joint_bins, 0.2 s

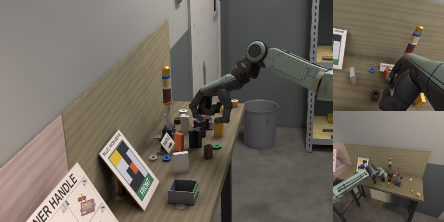R joints 55 -9 110 30 -71 -11, 422 -255 101, 24 30 -92, 78 -63 0, 21, tips 22 28 129, 23 84 130, 8 52 89, -14 48 80. Torso joints 767. Camera 732 1297 748, -11 -93 -36, -99 13 -5

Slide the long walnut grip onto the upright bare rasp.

116 117 126 122 145 135 47 128 128 128 128 128 128 128 128 128 128 128 128 128
